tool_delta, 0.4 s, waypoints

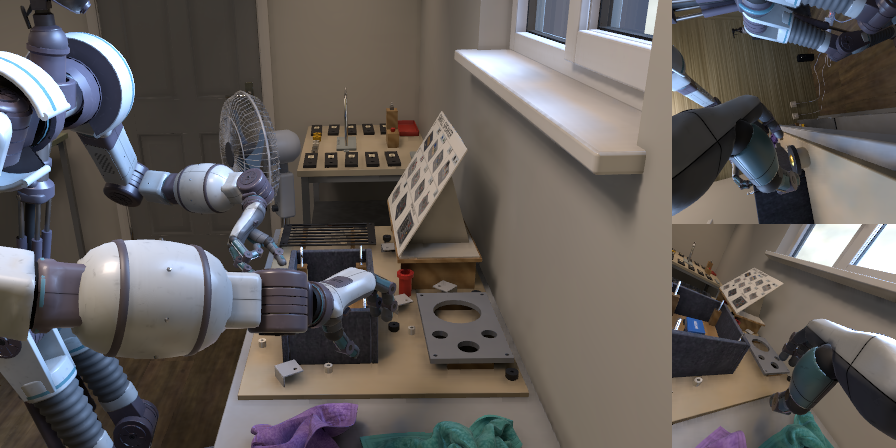R 35 552 925, 32 89 34, 60 -46 65, 62, tips 21 17 153, 34 99 154, 9 100 155. L -192 673 1441, 59 53 -61, 72 -1 69, 46, tips 22 -12 153, 21 -103 155, 9 -54 93. Base. Camera 1588, -1 37 93, 100 3 0

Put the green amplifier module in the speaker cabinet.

R500500500500500500499t500499500i500500500m500500500 L469537505483507459499t500500500i500500500m500500499 B500500500
